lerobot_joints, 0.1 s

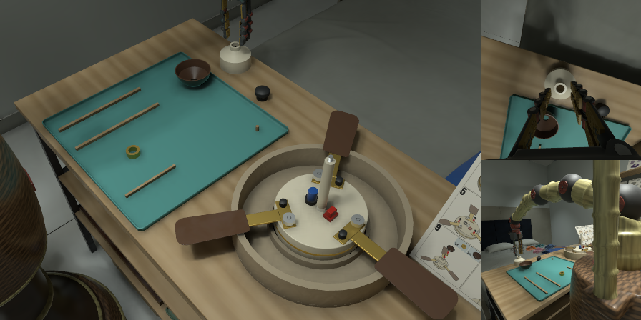R joints -6 65 11 37 0 66 162, 861 85 106, 0 0 -100, 41 -91 0, 44. Torso joints 254. Base. Camera 169 -857 868, 40 54 -74, 79 -61 -1
{"j1.pos": -5.8, "j2.pos": 64.9, "j3.pos": 10.9, "j4.pos": 37.3, "j5.pos": 0.0, "j6.pos": 66.3, "j7.pos": 161.6, "grip.pos": 34, "t1.pos": 253.7, "forward.pos": 0.0, "left.pos": 0.0, "turn_left.pos": 0.0}

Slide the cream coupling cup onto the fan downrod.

{"j1.pos": -5.8, "j2.pos": 65.2, "j3.pos": 10.9, "j4.pos": 37.2, "j5.pos": 0.0, "j6.pos": 66.1, "j7.pos": 161.6, "grip.pos": 34, "t1.pos": 253.7, "forward.pos": -0.1, "left.pos": 0.2, "turn_left.pos": 0.0}
